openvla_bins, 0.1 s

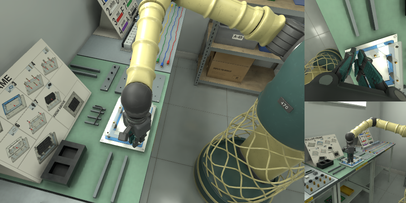R -56 137 710, -6 63 77, -67 -60 43, 8. Base. Camera 1568, 6 -63 -77

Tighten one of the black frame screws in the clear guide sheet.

128 127 128 127 142 146 0 128 128 128
